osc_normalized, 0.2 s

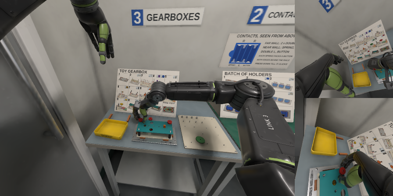R 523 -197 58, -2 -1 -100, 93 36 -3, 29, tips 15 25 124, 24 69 125, 6 69 125, -10 41 61, -22 40 55. L 515 -80 388, -1 0 -100, -94 34 1, 96, tips 15 12 123, 21 -106 124, 4 -106 125, -13 -107 122, -28 -104 102. Base. Camera 104 -41 447, 79 -37 -50, -42 -91 0

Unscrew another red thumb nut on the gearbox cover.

[0.004, 0.000, 0.006, -0.021, -0.015, -0.500, 0.40, 0.000, 0.000, 0.000, 0.000, 0.000, 0.000, 0.000, 0.000, 0.000, 0.000, 0.000, 0.000, 0.000, 0.000, 0.000, 0.000, 0.000, 0.000, 0.000, 0.000, 0.000, -1.00, 0.000, 0.000, 0.000, 0.000, 0.000, 0.000, 0.000, 0.000, 0.000, 0.000, 0.000, 0.000, 0.000, 0.000, 0.000, 0.000, 0.000, 0.000]
